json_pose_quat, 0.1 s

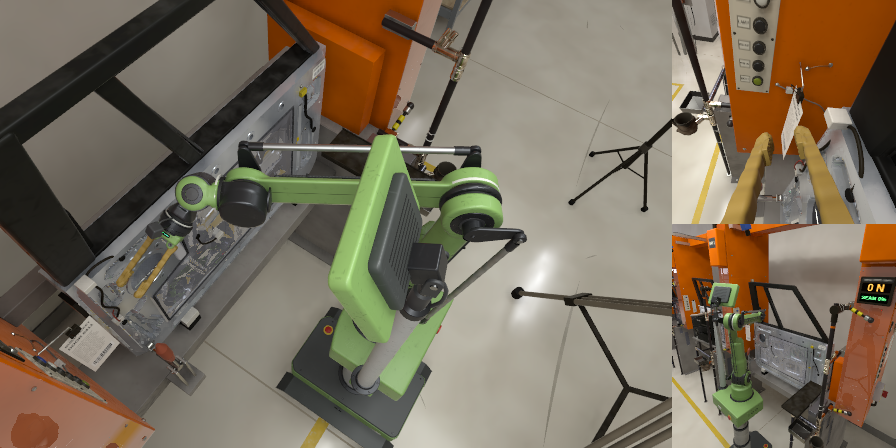R 525 441 462, 13 80 -58, 94 8 34, 26. Camera 25 575 1417, 20 -47 -86, -84 -53 10
{"arm": {"position": [0.525, 0.441, 0.462], "rotation": [0.216, -0.542, -0.704, -0.405], "gripper": 0.026}}

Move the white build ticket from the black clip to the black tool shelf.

{"arm": {"position": [0.539, 0.439, 0.414], "rotation": [0.251, -0.587, -0.650, -0.412]}}
